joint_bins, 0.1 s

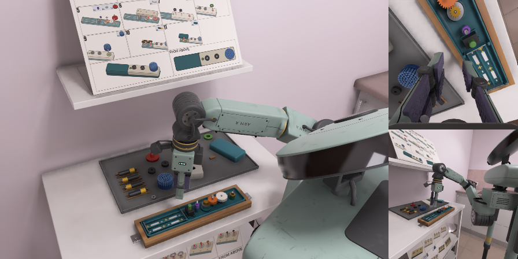R joints 79 113 -54 121 -52 100 16, 551 -36 942, 7 4 -100, -62 78 -1, 27. Torso joints 495. Base. Camera 38 475 1611, 56 -62 -55, -73 -68 1

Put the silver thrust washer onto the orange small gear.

123 124 123 125 118 121 159 58 129 128 128 128
